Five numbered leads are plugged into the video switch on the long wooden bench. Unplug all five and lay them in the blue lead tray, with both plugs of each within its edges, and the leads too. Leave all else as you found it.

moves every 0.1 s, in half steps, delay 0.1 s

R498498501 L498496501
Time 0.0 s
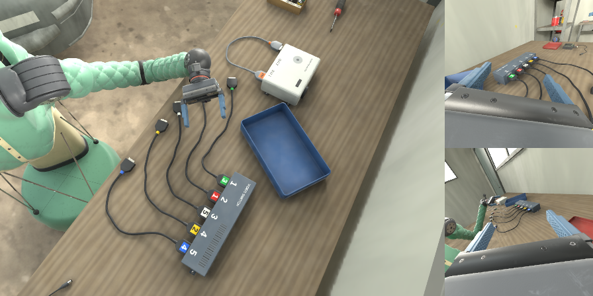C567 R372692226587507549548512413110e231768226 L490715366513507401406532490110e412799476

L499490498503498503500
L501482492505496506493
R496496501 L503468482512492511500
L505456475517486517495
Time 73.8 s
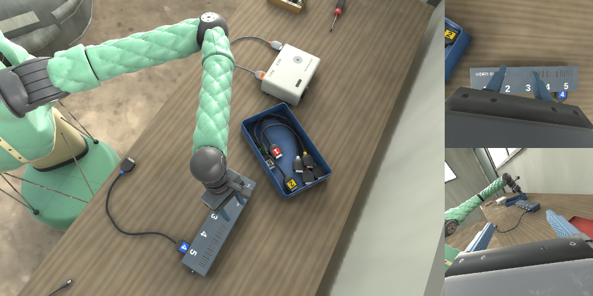C567 R372692226587507549548512413110e230768226 L510725298534589470433500426053e492696441

L400498448500484500500e517432424
L400494448500484500500
L401496449500486500500
L401496449498486501500
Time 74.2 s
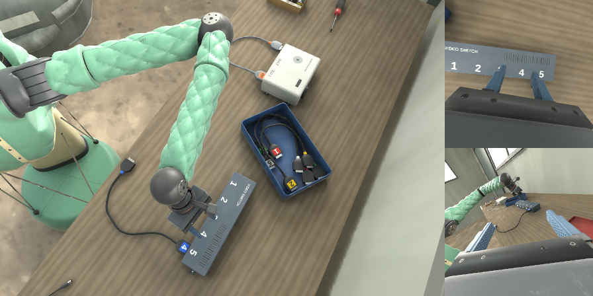C567 R372692226587507549548512413110e231768226 L490725287537589474443501418053e495683427

L412506456498486501500e504438411
L432524468500490500500
L461538481500494500500
L482536491
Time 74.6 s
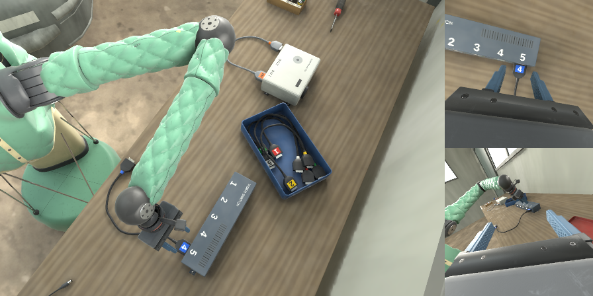C567 R371692226587507549548512413110e231768226 L475728279540589477449500414053e496671411

L496524501
hold
hold
hold
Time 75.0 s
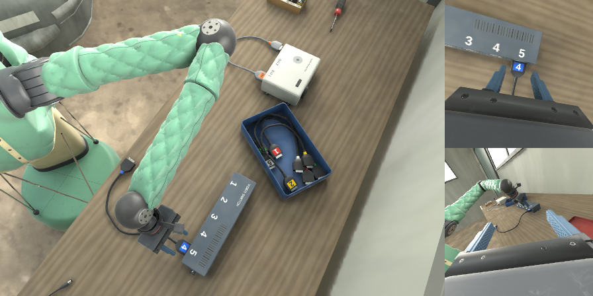C567 R372692226587507549548512413110e230768226 L473734278540589477450500413053e496670408

L497496500
L499506498
L503524497
L507538496e499492480
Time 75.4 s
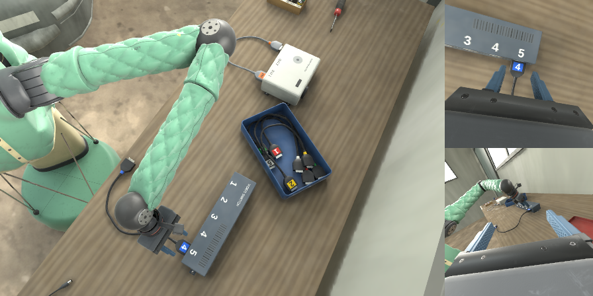C567 R371692226587507549548512413110e230768226 L473735278539589477450500413053e496670408

L509546495e499488477
L506544495
L505538496
L506528498500500500500
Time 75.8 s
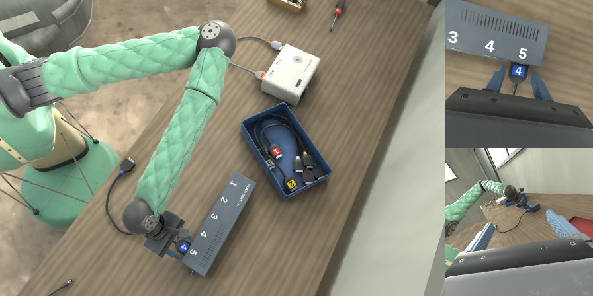C567 R372692226587507549548512413110e231768226 L475745277540589477450500413053e496670406

L502518499
L500506500
hold
hold
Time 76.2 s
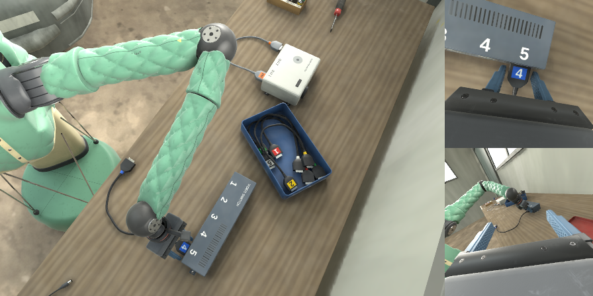C567 R372692226587507549548512413110e231768226 L476749276539589477450500413053e497670405

L498496501500500500460
L498496501500500500460
L498496501500500500460
L497496500500500500461
hold
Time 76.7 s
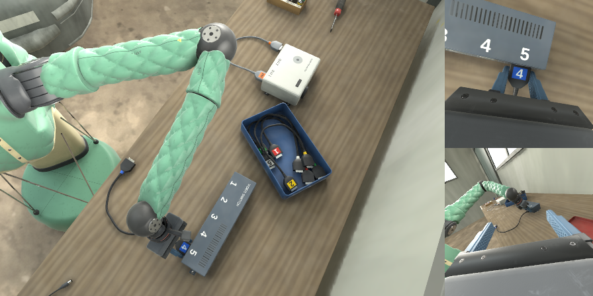C567 R372692226587507549548512413110e230768226 L476749277539589478450500413039e497671405

L494496502
L488496505
L479496509
L469496515
L463492521
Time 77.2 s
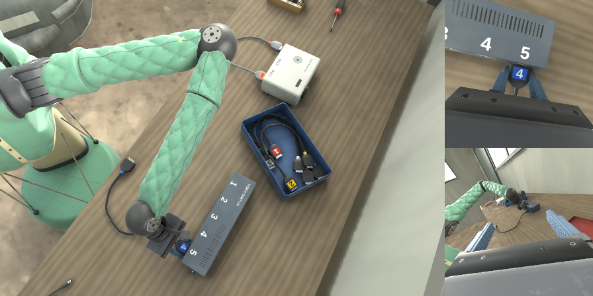C567 R372692226587507549548512413110e230768226 L476749277540589477451500413039e497670405

L464482519
L477460513
L484436508
L486412501500502500500e494478502
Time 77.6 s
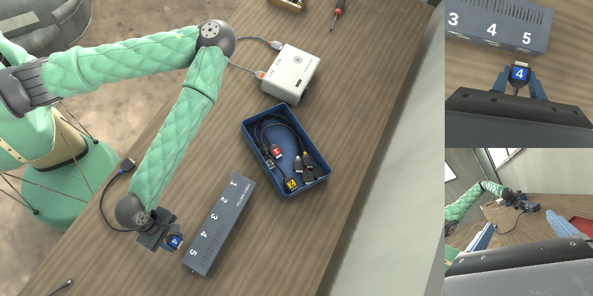C567 R371692226587507549548512413110e230768226 L469743280539589477450500413039e496669407

L485400494500506497500e493474495
L481398480498514494500
L475398464495520494500
L470402455494524492500
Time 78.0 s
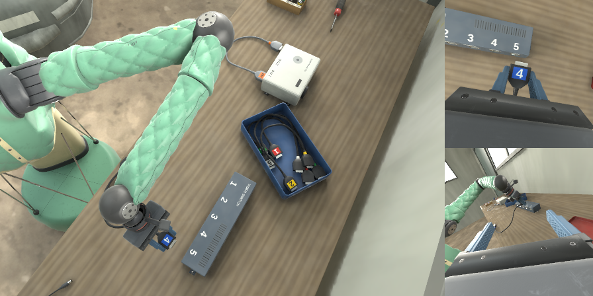C567 R372692226587507549548512413110e231768226 L466724278540588474444500417039e494664408

L469404450494526492500e489458468
L472406450492528491500e490464469
L471406452491528492500e489464470
L466408466491528492500e488468482
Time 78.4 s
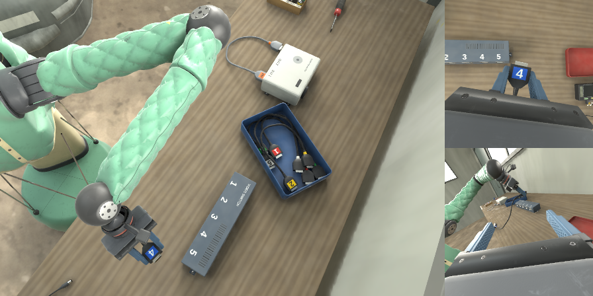C567 R372692226587507549548512413110e231768226 L461704267539584462429500429039e492655404

L463414484492526494500e491478495
L457424517493524495500e495494519
L453434549493520495500e500508541
L451440569493518498500e502520553
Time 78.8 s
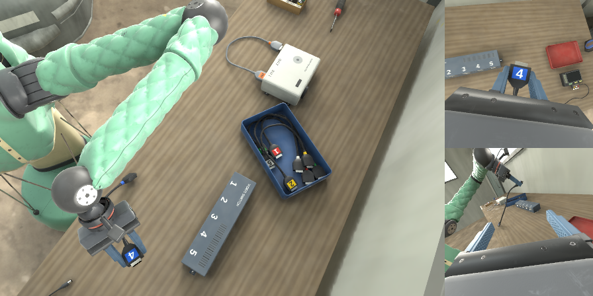C567 R371692226587507549548512413110e231768226 L453688267534580451418500443039e490650405

L451442576495518497500e502522556
L450444578495518497500e500524554
L449446576495518497500e499526550
L452444571496516498500e499522543
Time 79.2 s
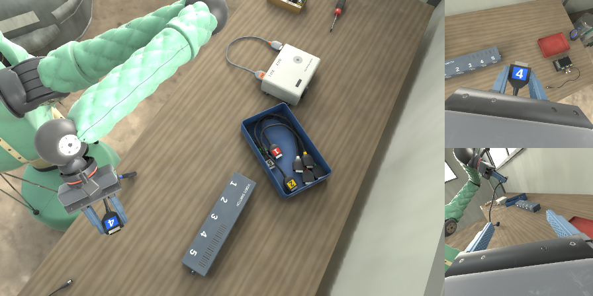C567 R371692226587507549548512413110e230768226 L443676282529576442411500455039e490656419

L459446560497514500500e497514531
L472454539499508498500e499504514
L484466521500504500500e498496504
R497498500 L492484506
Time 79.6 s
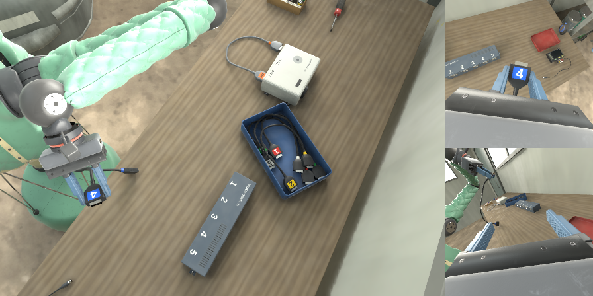C567 R371692227587507549548512413110e231768226 L436666293526574438407500462039e490660427

hold
hold
hold
hold
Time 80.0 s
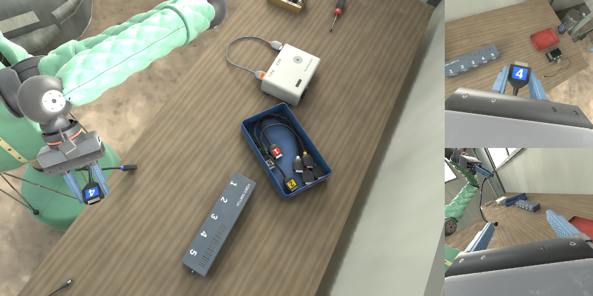C567 R372692226587507549548512413110e231768226 L436665293525575438407500462039e489659427

hold
L498482501
L501468502500502500500
L508446504500506500500
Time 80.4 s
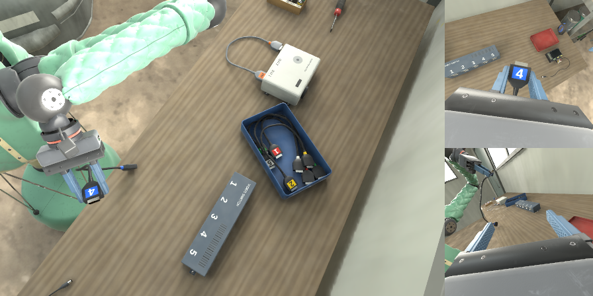C567 R372692226587507549548512413110e231768226 L436663293525575438407500462039e489659427

L521426506500508500500
L535412510500512500500
L543412511500516500500e501506504
L550422513499518498500e504516502
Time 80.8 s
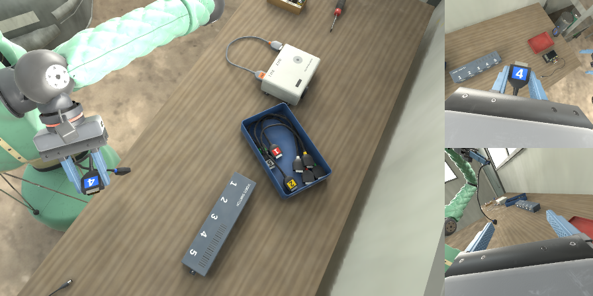C567 R371692226587507549548512413110e231768226 L440650294521575437405500468039e488657429

L551440512499518498500
L562462516500522500500
L572482518500526500500
L587492521500532500500
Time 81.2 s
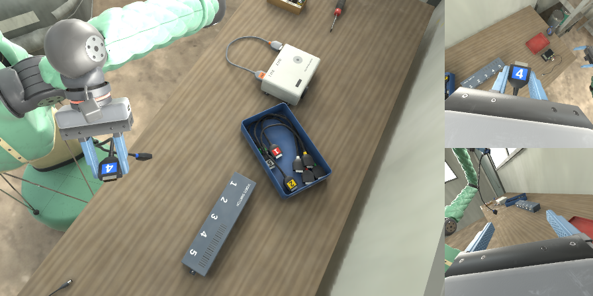C567 R371692226587507549548512413110e231768226 L454638298510574434401500485039e489662432

L593496522502534499500
L597498524500534497500
L594498523499534498500
L598496525500536500500e507530499
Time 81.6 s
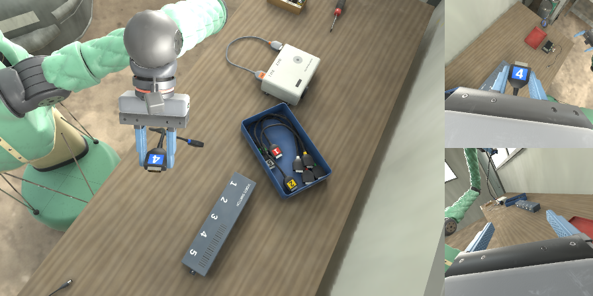C567 R372692226587507549548512413110e231768226 L475638302494574433400500510039e490673436

L598494525500536500500
L600498524500536500500
L598496525499536498500
L593494525500534497500
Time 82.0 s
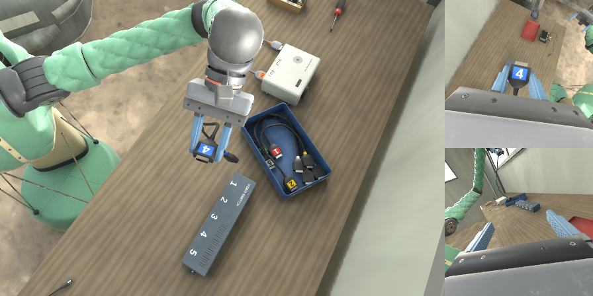C567 R372692226587507549548512413110e230768226 L497638307475574437407499536039e491678437

L589496523502532499500
L578502519502528499500
L567510512502524499500e506486466
L559532506502520499500e507496471
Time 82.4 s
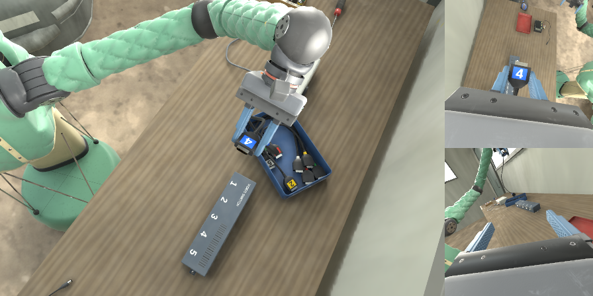C567 R372692226587507549548512413110e230768226 L515638311462574444417500556039e492674433

L554556497502518499500
L548574492499516498500
L542588488499512498500
L538596492502506499500
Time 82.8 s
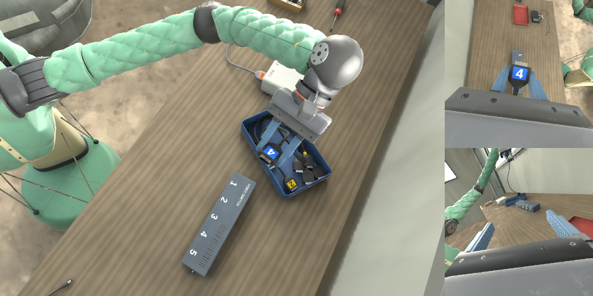C567 R372692226587507549548512413110e230768226 L527652310455574449425500566039e493675430

L533600502503500497500
L527600514505494496500
L526600522505488493500
L524596527505486493500
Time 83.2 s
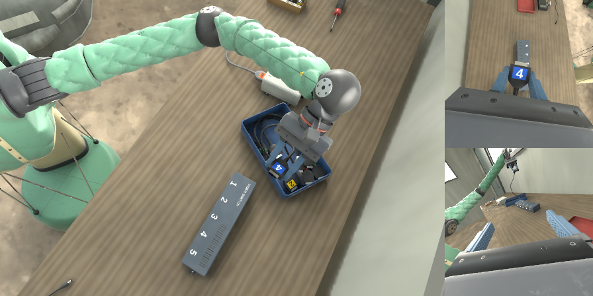C567 R372692226587507549548512413110e230768226 L534674311457575451424500565039e493683433

L526602528506484495500
R498498501 L526598528506484495500
L527598530506484495500
L527598530506486495500
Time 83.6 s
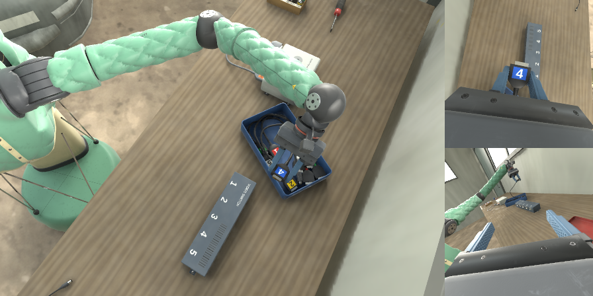C567 R372692226587507549548512413110e230768226 L540695317466579449417500556039e492694441

L525598531507486496500
L527596530505484496500
Re507502499 L527588530505482496500e489528525
L531576529503478497500
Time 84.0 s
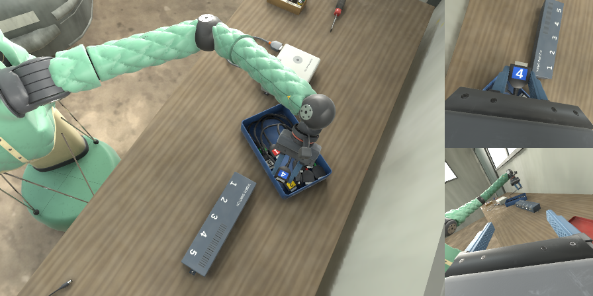C567 R372692226587507549548512413110e230768226 L547717323473582449412500547039e489705448

L534562529502472499500
L539542528497468500500
L540526527494466499500
L540520527493464501500
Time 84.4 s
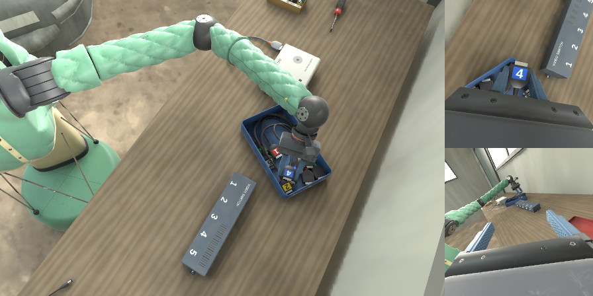C567 R372692226587507549548512413110e230768226 L553728327482582446405500531039e486711454

L539520525494464499500
L530518517499466498500
L522520511503468500500
L510520502508472501500
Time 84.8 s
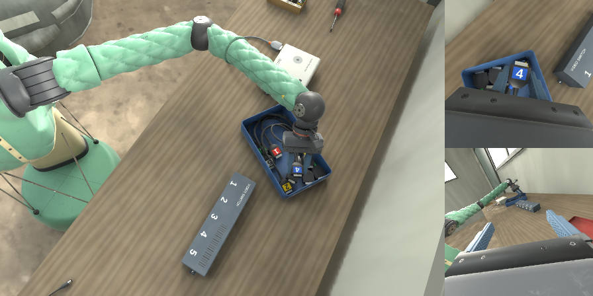C567 R372692227587507549548512413110e230768226 L562734332499580440400500502039e483717459

L500520497513474500500
L496520495514474499500
L495520494514476501500
L495522494514476504500
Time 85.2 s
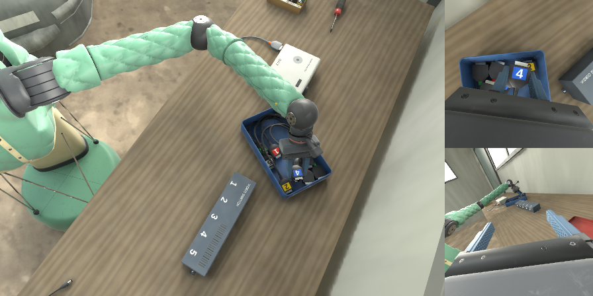C567 R372692226587507549548512413110e230768226 L563739332509585448401500483039e483717459

L495520494514476504500
L496518495513476503500
L496514495513480503500
L496510498510484502500
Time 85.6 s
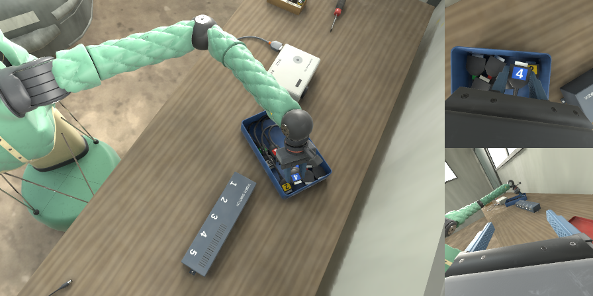C567 R372692226587507549548512413110e230768226 L563744330514589458405500468039e484714457

L496504498506490501500
L497500500
hold
hold
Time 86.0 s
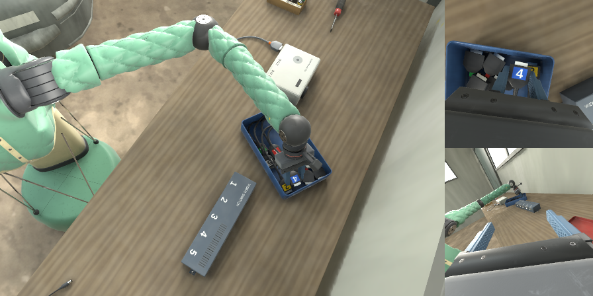C567 R372692226587507549548512413110e230768226 L563746330516592463408501460039e485713456

L498496501500500500517
hold
hold
hold
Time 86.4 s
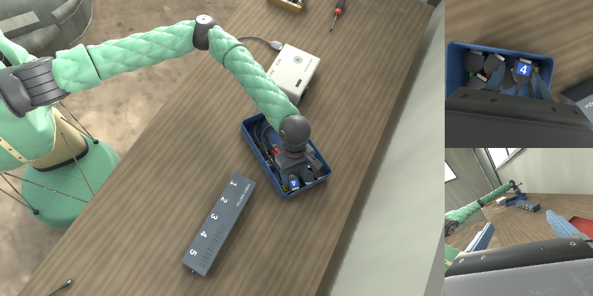C567 R372692226587507549548512413110e230768226 L563746330516592463408501460056e486713455

L496496501
L496486501
L497472500
L497450500
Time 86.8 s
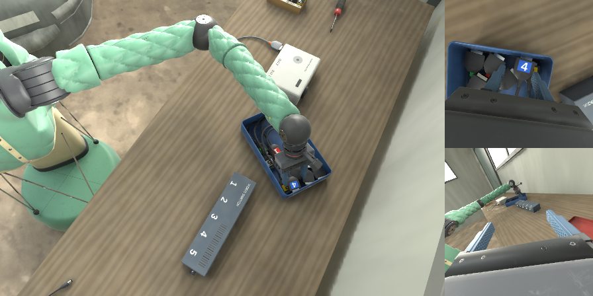C567 R372692226587507549548512413110e230768226 L563745330516592463408501460056e486713455

L498430501
L497414503
L493406501500500500507
L480400504
